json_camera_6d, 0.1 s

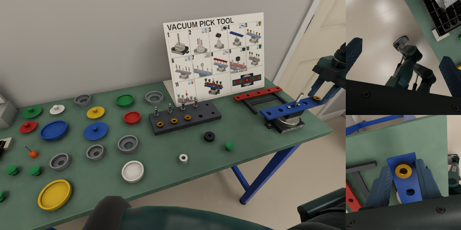R 491 -62 571, -1 70 71, 32 67 -67, 34. L -524 179 155, -1 70 71, 46 -63 63, 110. Base. Head -18 45. Camera 453, 0 -71 -71
{"right": {"position": [0.491, -0.062, 0.571], "rotation": [0.948, -0.222, 0.228, 0.318, 0.674, -0.667], "gripper": 0.034}, "left": {"position": [-0.524, 0.179, 0.155], "rotation": [-0.888, -0.333, 0.318, 0.460, -0.630, 0.626], "gripper": 0.110}, "base": [0.000, 0.000, 0.000], "head": [-0.314, 0.787]}

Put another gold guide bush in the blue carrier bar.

{"right": {"position": [0.491, -0.065, 0.568], "rotation": [0.948, -0.222, 0.228, 0.318, 0.675, -0.666], "gripper": 0.034}, "left": {"position": [-0.524, 0.179, 0.155], "rotation": [-0.888, -0.333, 0.318, 0.460, -0.630, 0.626], "gripper": 0.110}, "base": [0.000, 0.000, 0.000], "head": [-0.313, 0.787]}
